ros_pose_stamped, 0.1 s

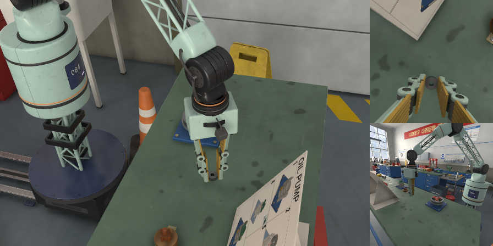R 832 -472 69, 1 -1 -100, -90 -45 -1, 26. Camera 1037 -1242 952, -25 71 -66, 95 29 -5
pose: {position: {x: 0.8325, y: -0.4720, z: 0.0694}, orientation: {x: -0.850, y: 0.526, z: -0.007, w: 0.001}}
gripper: {position: 0.0265}

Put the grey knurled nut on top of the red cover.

pose: {position: {x: 0.8119, y: -0.4238, z: 0.0894}, orientation: {x: -0.879, y: 0.477, z: 0.001, w: 0.000}}
gripper: {position: 0.0140}
